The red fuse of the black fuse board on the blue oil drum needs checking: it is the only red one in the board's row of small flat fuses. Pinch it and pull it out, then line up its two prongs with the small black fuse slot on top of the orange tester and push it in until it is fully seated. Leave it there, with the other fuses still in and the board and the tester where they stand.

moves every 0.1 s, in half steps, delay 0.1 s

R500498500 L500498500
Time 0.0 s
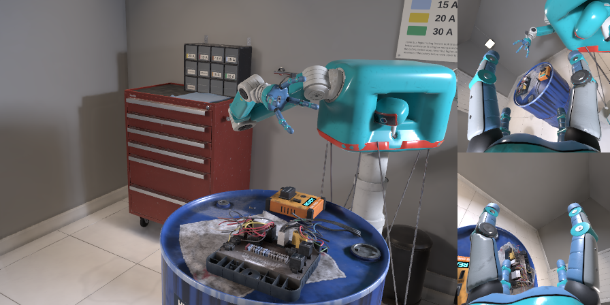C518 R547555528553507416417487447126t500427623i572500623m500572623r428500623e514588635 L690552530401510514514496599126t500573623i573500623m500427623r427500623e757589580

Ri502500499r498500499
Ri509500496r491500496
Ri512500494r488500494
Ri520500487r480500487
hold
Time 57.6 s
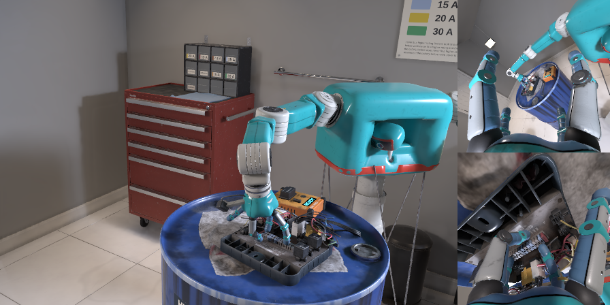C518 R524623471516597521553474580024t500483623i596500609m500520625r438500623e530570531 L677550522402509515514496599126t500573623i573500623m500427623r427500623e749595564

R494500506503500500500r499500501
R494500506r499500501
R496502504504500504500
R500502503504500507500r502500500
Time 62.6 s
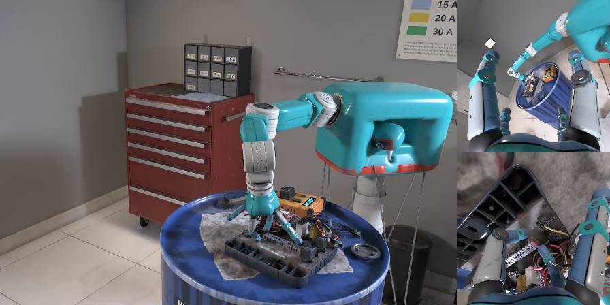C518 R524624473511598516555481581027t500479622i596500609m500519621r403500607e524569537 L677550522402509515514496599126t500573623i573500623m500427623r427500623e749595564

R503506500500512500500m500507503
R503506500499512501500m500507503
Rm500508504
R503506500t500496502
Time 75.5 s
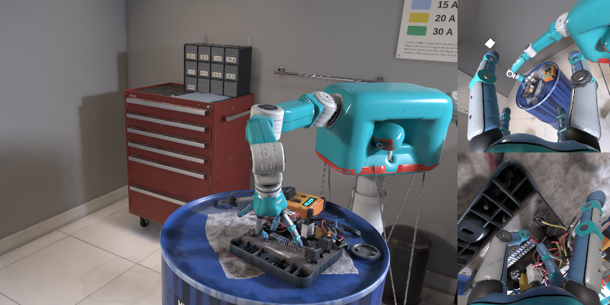C518 R529623474510597523563476574019t500483623i593500612m500515622r417500617e526569535 L676550522402509515514496599126t500573623i573500623m500427623r427500623e749595564

hold
Rr502500501
hold
hold
Rr501500501
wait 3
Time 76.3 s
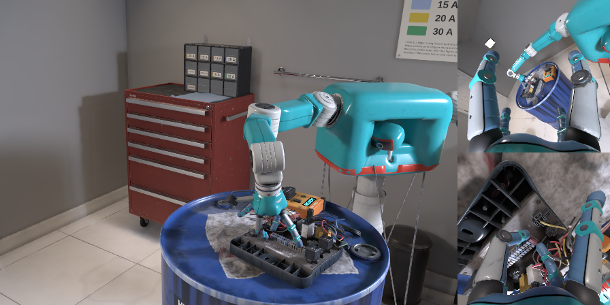C518 R529623474510597521563477574018t500483623i593500612m500515622r416500617e525569536 L676550522402509515514496599126t500573623i573500623m500427623r427500623e749595564

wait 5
R506506503501504504500
R507506504499508504500r501500500
R506508503496506504500t500501500
R503508503496504504500
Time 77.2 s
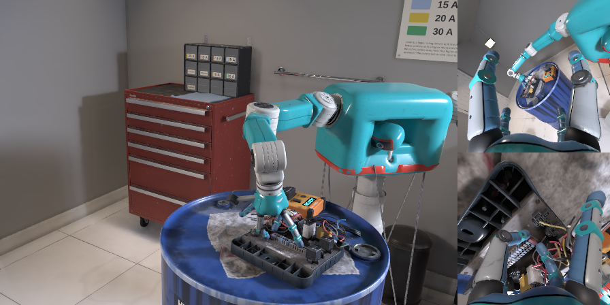C518 R530623475510598519566479572018t500483623i593500612m500514622r415500617e524568537 L677550522402509515514496599126t500573623i573500623m500427623r427500623e749595564

R501508501r501500501
hold
hold
hold
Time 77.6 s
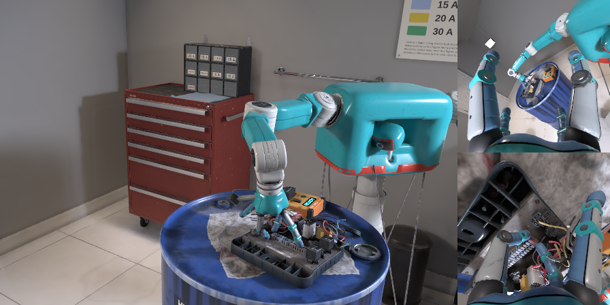C518 R530623475510598517566481572016t500484623i593500612m500514622r415500617e522568538 L677550522402509515514496599126t500573623i573500623m500427623r427500623e749595564

hold
hold
hold
Rr501500500
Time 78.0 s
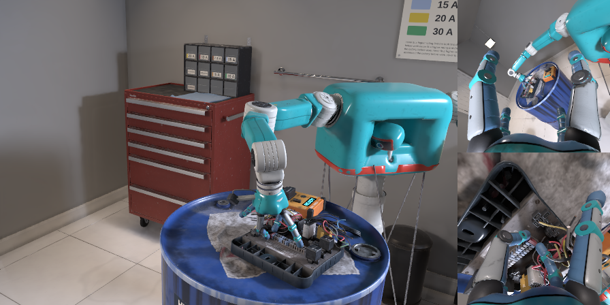C518 R530623475510598517566481572016t500484623i593500612m500514622r415500617e522568538 L676550522402509515514496599126t500573623i573500623m500427623r427500623e749595564

hold
hold
Rr501500501
Rm500503501
R501506501500502503500
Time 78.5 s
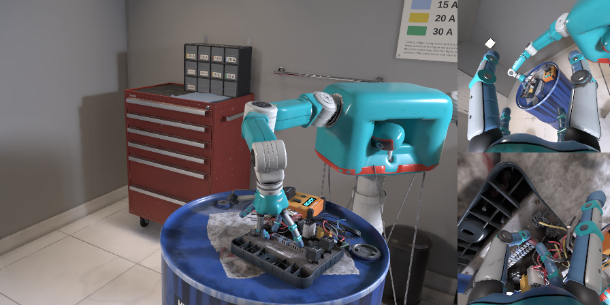C518 R530623475510598517566481572016t500484623i593500612m500514622r415500616e522568538 L677550522402509515514496599126t500573623i573500623m500427623r427500623e749595564

R501506501497502497500m500502501
R500504500494502491500
R500504500494498489500
R501504501496492490500r500500499
